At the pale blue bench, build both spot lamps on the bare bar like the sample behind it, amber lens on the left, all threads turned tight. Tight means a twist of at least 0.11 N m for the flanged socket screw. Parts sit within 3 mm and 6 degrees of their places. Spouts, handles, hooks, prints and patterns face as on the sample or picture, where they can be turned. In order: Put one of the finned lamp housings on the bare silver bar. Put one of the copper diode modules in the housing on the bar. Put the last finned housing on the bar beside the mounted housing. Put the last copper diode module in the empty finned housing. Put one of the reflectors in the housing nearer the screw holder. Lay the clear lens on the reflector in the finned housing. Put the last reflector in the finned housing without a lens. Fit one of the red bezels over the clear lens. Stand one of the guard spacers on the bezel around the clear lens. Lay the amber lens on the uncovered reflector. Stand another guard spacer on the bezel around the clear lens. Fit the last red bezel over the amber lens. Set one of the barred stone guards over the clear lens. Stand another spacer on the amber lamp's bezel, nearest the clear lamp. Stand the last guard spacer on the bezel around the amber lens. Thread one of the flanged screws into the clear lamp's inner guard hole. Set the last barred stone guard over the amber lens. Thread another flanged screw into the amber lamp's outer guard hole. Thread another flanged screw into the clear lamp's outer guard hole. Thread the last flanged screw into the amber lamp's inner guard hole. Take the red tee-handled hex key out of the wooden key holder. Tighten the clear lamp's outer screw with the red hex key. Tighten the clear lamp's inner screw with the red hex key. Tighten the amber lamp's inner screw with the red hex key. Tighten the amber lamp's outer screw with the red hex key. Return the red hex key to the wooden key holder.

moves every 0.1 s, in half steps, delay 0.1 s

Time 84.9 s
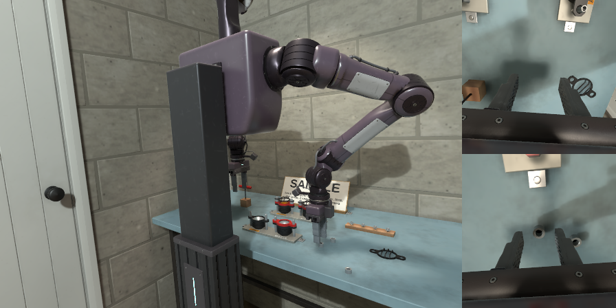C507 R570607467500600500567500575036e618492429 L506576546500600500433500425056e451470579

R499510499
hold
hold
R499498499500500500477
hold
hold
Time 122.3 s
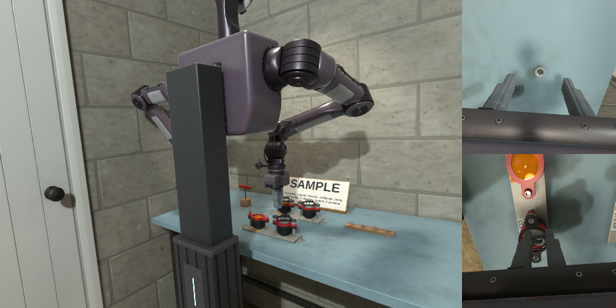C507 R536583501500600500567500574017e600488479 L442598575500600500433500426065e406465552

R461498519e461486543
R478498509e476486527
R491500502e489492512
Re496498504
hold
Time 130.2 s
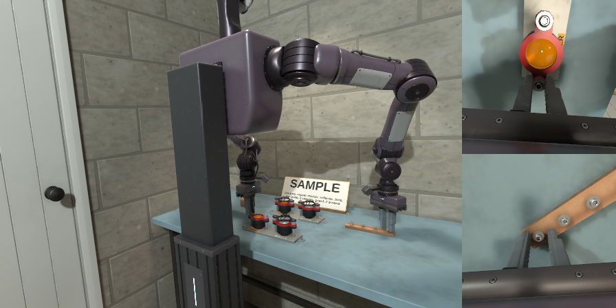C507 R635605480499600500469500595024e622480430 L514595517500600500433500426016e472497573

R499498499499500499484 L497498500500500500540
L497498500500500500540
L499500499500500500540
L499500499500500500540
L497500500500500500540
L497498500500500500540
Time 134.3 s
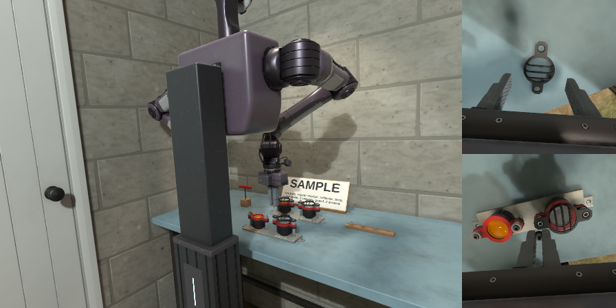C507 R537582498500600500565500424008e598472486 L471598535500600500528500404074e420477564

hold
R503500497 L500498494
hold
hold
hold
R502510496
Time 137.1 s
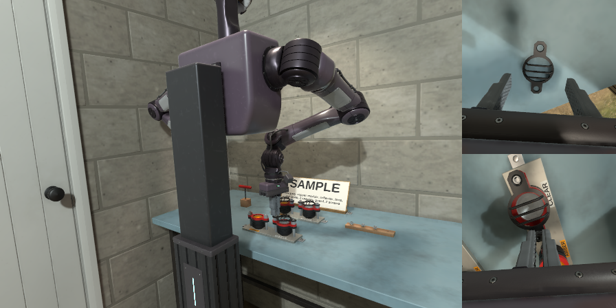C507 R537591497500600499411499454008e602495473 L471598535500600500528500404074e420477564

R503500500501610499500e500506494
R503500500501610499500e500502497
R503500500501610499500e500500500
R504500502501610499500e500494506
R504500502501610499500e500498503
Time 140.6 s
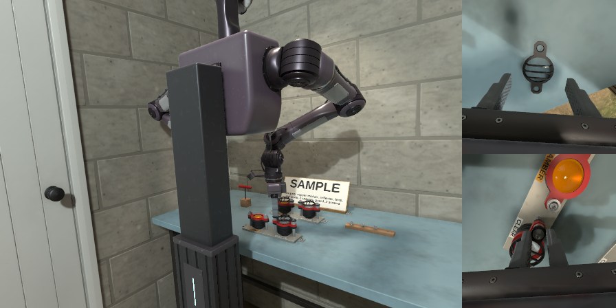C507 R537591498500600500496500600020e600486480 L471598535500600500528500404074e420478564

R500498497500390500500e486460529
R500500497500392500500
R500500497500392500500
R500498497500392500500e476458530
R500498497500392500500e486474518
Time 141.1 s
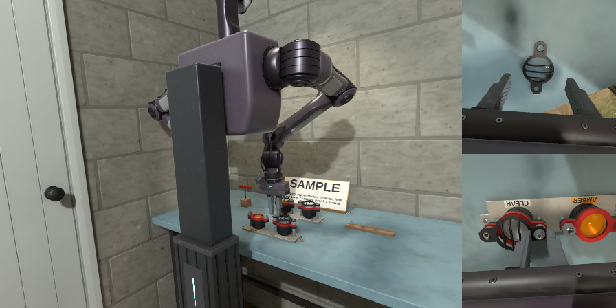C507 R537591497500600500412500547020e595475488 L471598535500600500528500404074e420477564

R500498497500390500500e495488507
R500500497501390501500e500496500
R500500497501392501500e504502496
R500500497500392500500e499500501
R499498499500390500500e497498503
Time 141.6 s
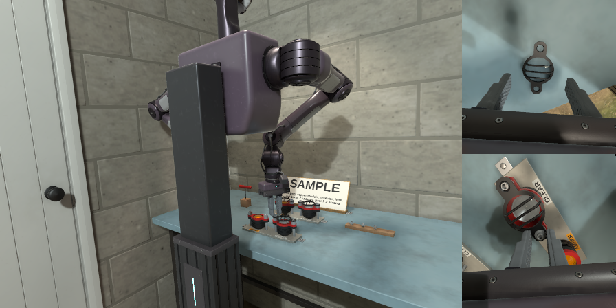C507 R537591497500600500415500448020e594474489 L471598535500600500528500404074e420478564

R499498499500390500500e501502499
R500498497500392500500e499496501
R500500497500392500500e497496503
R501500499500392500500e501502499
R500500497500392500500e494494505
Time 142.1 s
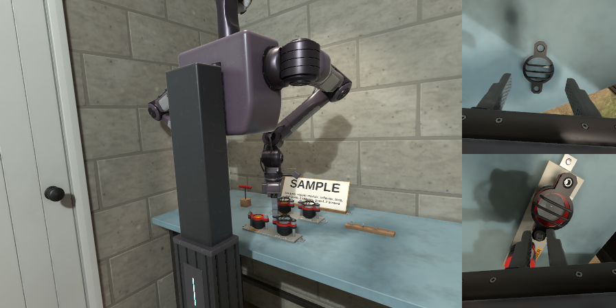C507 R537591498500600500501500400020e594474489 L471598535500600500528500404074e420478564

R500498497500390500500
R499498499500398500500
R500500497500438500500
R500500497500478500500
hold
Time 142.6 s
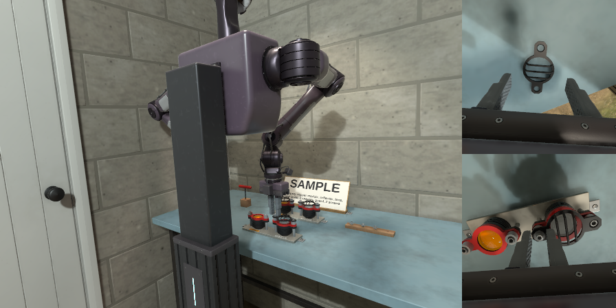C507 R537591498500600500565500424020e590468493 L471598535500600500528500404074e420477564

hold
hold
R500498497
R500498497500502500487 L499506499
R500498497500506500500 L499516499
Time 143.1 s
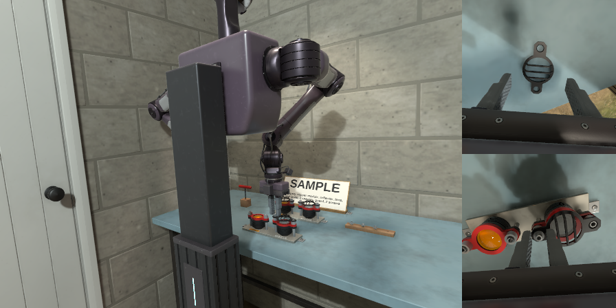C507 R537591498500600500565500424020e590468493 L471598535500600500528500404074e420478564

R500500497500532500500 L499532499500502500500
R500500497500572500500 L497550497
R500500497501600501500 L500552497
R500500497501608499500 L500534497
R501500499501610499500 L500516497
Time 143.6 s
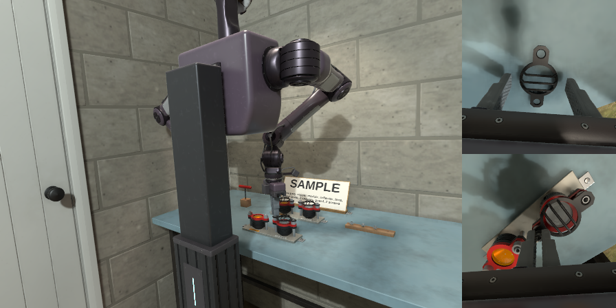C507 R537591497500600500502500400007e595475488 L471609535500600500528500404074e426485566

R500500500500610500500
R500500500500610500500
R500500500501610499500
R500500500501610499500
R501500501503610500500
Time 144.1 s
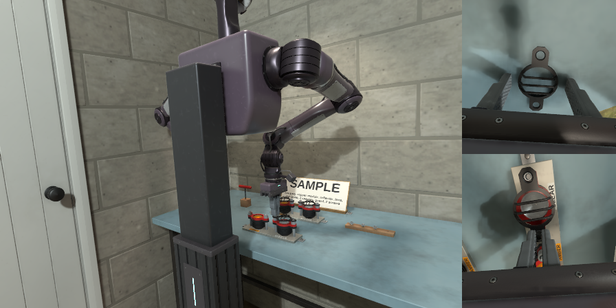C507 R537591497500600499415500448007e600487480 L471610535500600500528500404074e426485566

R501500501503610500500
R501500501501610499500
R503500500501610499500
R503500500501610499500e504528478
R504500502501608499500
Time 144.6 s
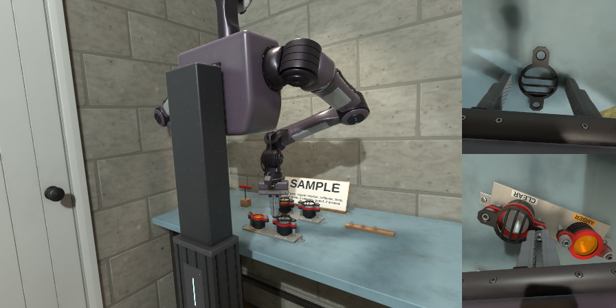C507 R537591497500600499412500548007e602496472 L471610535500600500528500404074e426485566

R504500502501610499500e500510492
R504500502501610499500e500506494
R506500500501610499500e500500500
R506500500501610499500e500500500
R506500500499608499500e500498503
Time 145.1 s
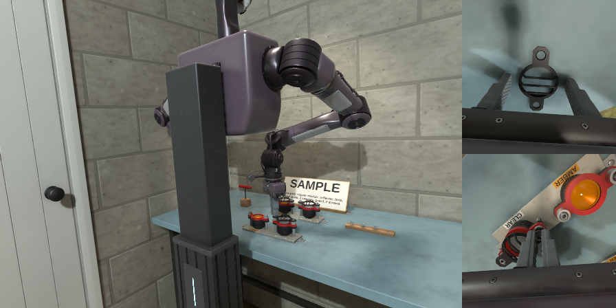C507 R537591497499600500497500600007e602499470 L471610535500600500528500404074e426485566

R504500499499608499500e499504499
R504500499500610497500e500498503
R506500497501610499500e499498501
R506500497501610499500e501494504
R504500496499610499500e499502501
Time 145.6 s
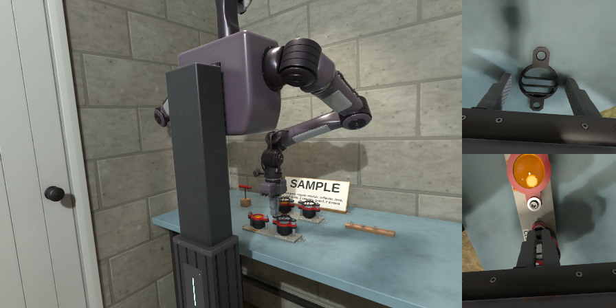C507 R537591498499600500585501553007e602498470 L471610535500600500528500404074e426485566

R504500496499610499500e497500503
R504500496500584497500
R503500497501540499500
R503500497500510500500
hold
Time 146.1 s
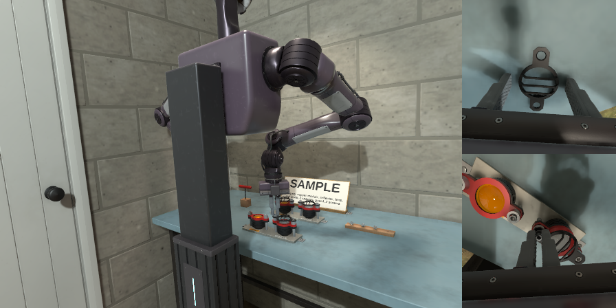C507 R537591498499600500600501496007e602500469 L471610535500600500528500404074e426485566

hold
R500500497500500500500
hold
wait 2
R500500497500500500500
hold
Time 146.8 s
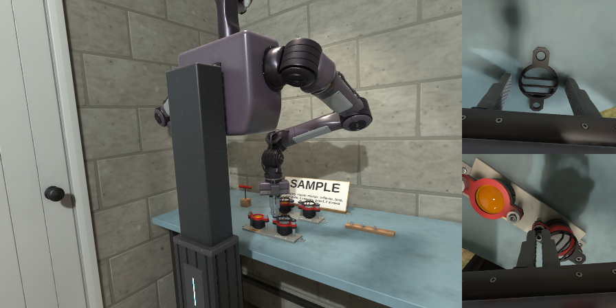C507 R537591498499600500600501495007e602500469 L471610535500600500528500404074e426485566

hold
hold
R500500497500500500515 L500498497500500500476
hold
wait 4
R500496497 L500496497
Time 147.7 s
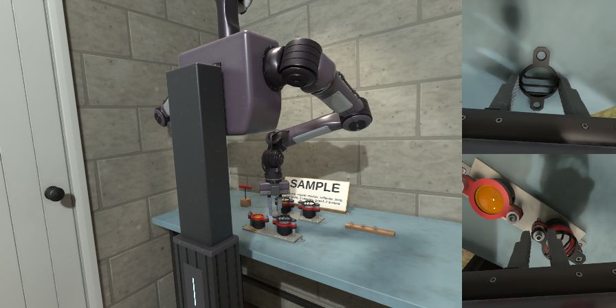C507 R537591498499600500600501495022e602500469 L471610535500600500528500404055e426485566

R502484496501498499500 L500486497
R503472497501496499500e504478513 L503474497501502499500
R504464496e508470515 L507460493500506500500
R510462496500494500500 L515454489501510501500
R531474499500482500500 L529460484501516501500
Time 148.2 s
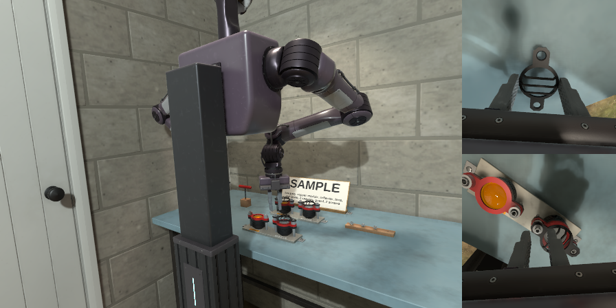C507 R538584497500600500600500498022e604495471 L472602534500600500524500403055e423481566

R554490500500468500500 L544470477500524500500
R579498501500454500500 L558472472500532500500
R598500501500442500500 L564470469500538500500
R606500501500436500500 L565468468500538500500
R609500501500434500500e537450445 L565470468500538500500e588528526
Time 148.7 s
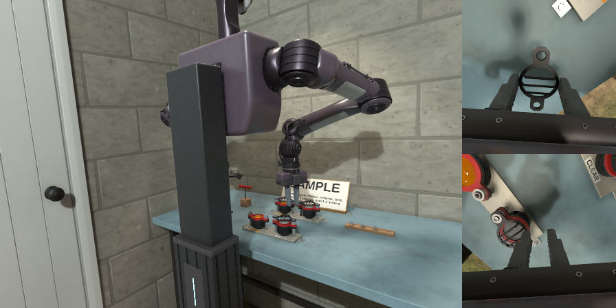C507 R561583498500600500590500543022e615485458 L488594527500600500493500400055e435488571

R610500503500432500500 L564470466501538501500
R610502503500432500500 L564472466501538501500
R609512501500434500500 L564476466500536500500
R606526501500436500500 L565480468500536500500
R599540502501438499500e503490492 L564488466500538500500
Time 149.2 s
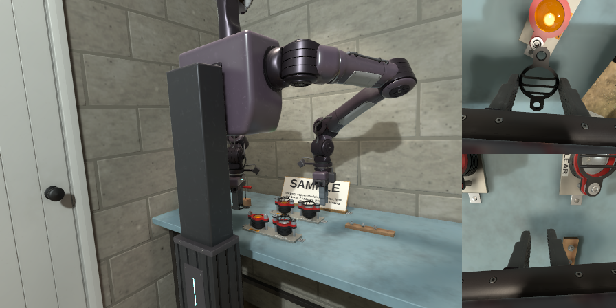C507 R591586499499600499548501588022e621475446 L506587518500600500459500409055e462495574

R593548502501442499500 L562494468500538500500e592512492
R583550503501448499500 L555498472500532500500e587498492
R566546502500456500500e494520508 L545498478500526500500e577486492
R544532501500470500500e496524504 L529498484500520500500e550488493
R523516501501484499500e497516500 L515500489500512500500e524496494
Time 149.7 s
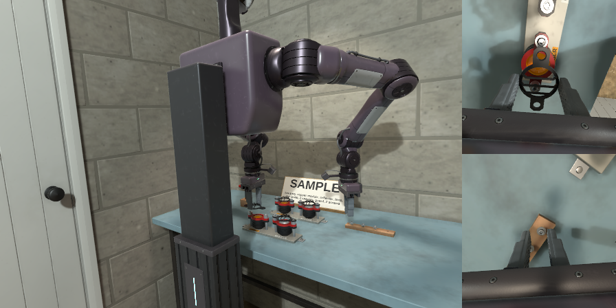C507 R612598500499600499507501600022e620478446 L520586512500600500435500424055e483495572

L506500495
hold
R497498500
hold
R499498499500498500500
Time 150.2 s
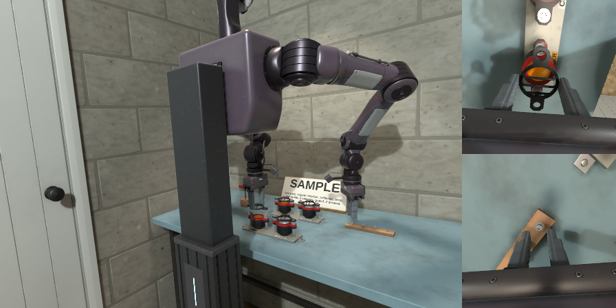C507 R613599500500600500504500600022e620478446 L521587511500600500433500426055e485495571

hold
L496498501
hold
hold
hold
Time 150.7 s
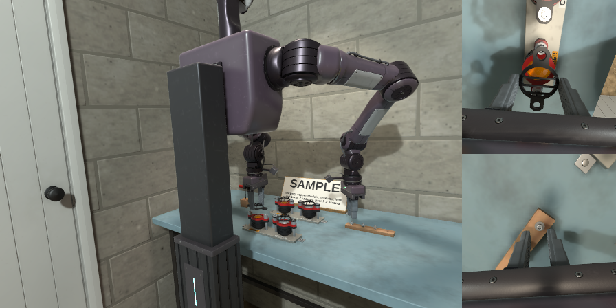C507 R613599500500600500503500600022e620478446 L521586511500600500433500426055e484495571

R496504501500500500503 L500508497
R494512500 L503518497
R494520500 L500522497500502497500
R496526501 L499520499
R494522500 L497516500
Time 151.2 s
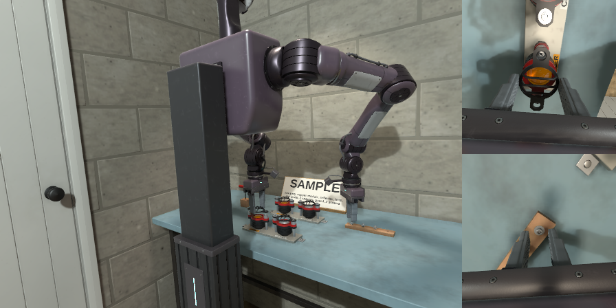C507 R612603501500600500503500600025e619481448 L522591511501600500433501426055e484497570

R496514498 L497512500
L499506499
hold
R500498500
hold
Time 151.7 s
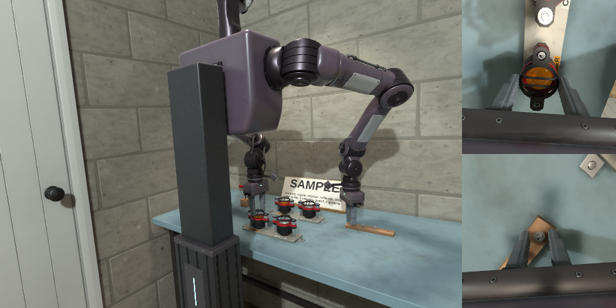C507 R612606500500600500503500600025e619482448 L522593511501600500433501426055e484498570

R497498500500500500482 L497500500500500500510
hold
hold
hold
hold
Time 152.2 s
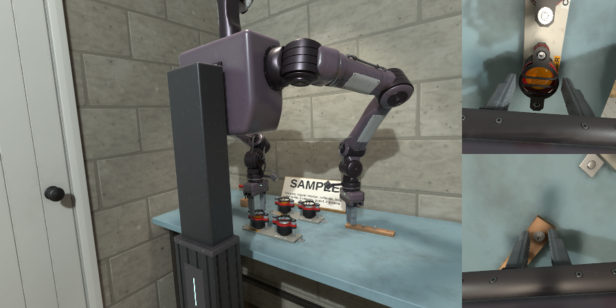C507 R612605501500600500503500600018e619482448 L522593511501600500433501426065e484498570

hold
R499496499 L499496499
R499486499 L499486499
R497474500 L499472499
R490462501501490499500 L497454500e512472511
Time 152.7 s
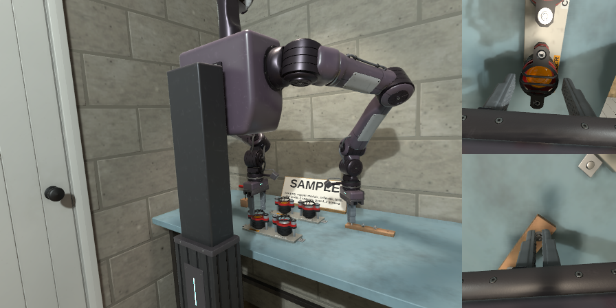C507 R612603501500600500503500600008e619481447 L522590511501600500433500426065e484497571

R479456503500478500500 L497440506e515458516
R462464505499456499500 L496446520
R443478509499436499500e496496517 L494464538
R427484512500420500500e493498528 L490482560
R420484513500410500500e491490538 L489496580
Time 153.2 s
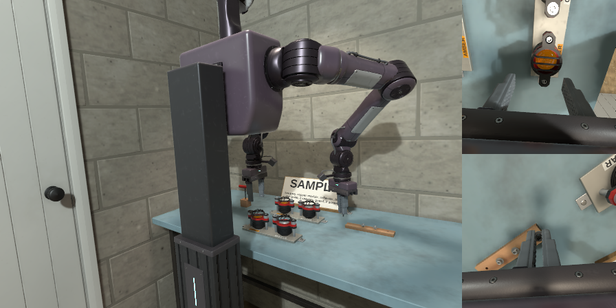C507 R600595502500600500456500590008e620477450 L521578519501600500433501426065e479487576

R417482516500404500500e488500538 L488500594
R416482514500404500500 L489498601
R417482513500406500500 L489500601
R420482513500406500500 L489500601
R419484512499404501500 L488498600
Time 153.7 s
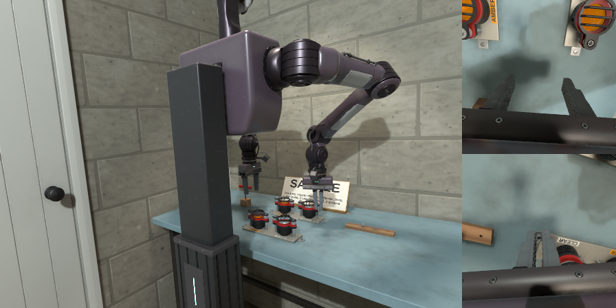C507 R578590507500600500402500520008e615474463 L518579547501600500433500426065e459479579

R420482513500404500500 L489498601
R419484512500406500500e460474569 L491500600
R419484512501406501500e456480564 L491498600
R420482510500404500500e459500550 L489498599
R420482510500404500500e454502550 L490498596
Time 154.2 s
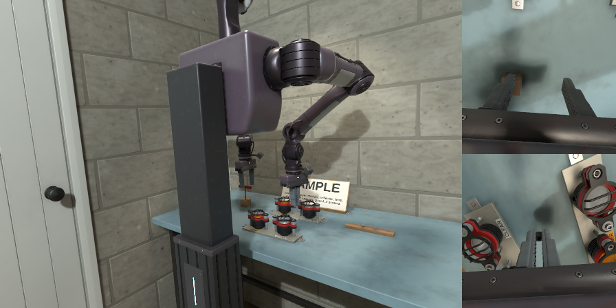C507 R555586511500600500424500435008e605470480 L515579575501600500433500426065e449475579

R419484512499406501500 L492496583
R420484513500406500500 L495498566
R419486512501404501500 L496498544
R420488510501404501500e443506538 L497498524
R422492509500406500500e453536526 L498498507501498501500
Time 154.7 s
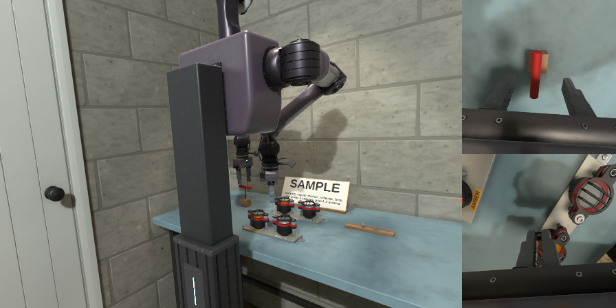C507 R533582515500600500506500400008e588468494 L513579592501600500433500426065e449473579

R425496509500408500500e457544521
R430498509501416501500e457540518
R440498508500428500500e455520519 L500498497
R459498505500450500500
R476498503500470500500
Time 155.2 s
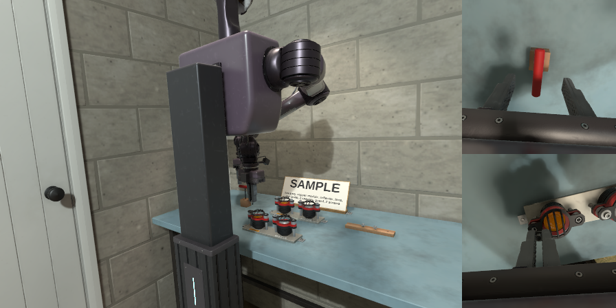C507 R516582517500600500568500426008e578475498 L514579592500600500433500426065e450474579

R492500500
R499500499501498501500
R500498497501500501500
R502498496
hold
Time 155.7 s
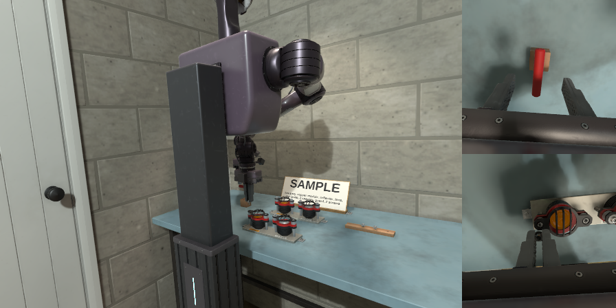C507 R514582518499600500574500433008e575474500 L514579592500600500433500426065e450474579

hold
hold
L500498494
hold
hold
hold
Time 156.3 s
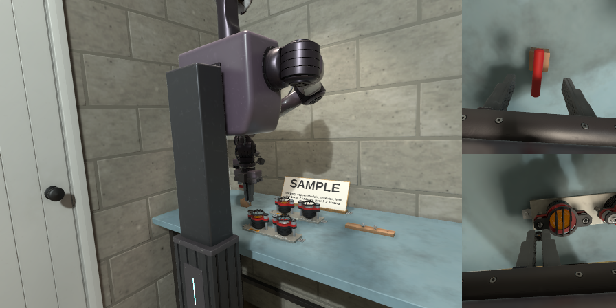C507 R514582518499600500574500433008e575474499 L514579592500600500433500425065e450474579

R500510497e502520496
R503524497e503538492
R502528496e499536493
R502526496
R500522497
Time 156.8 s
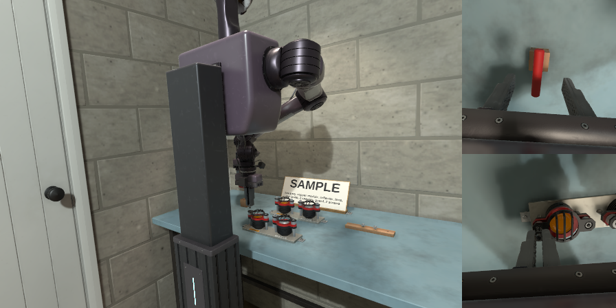C507 R515587518500600500574500433008e576481498 L514579592500600500433500426065e450474579

R500520497
R499514496
R500506497
R500502497
hold
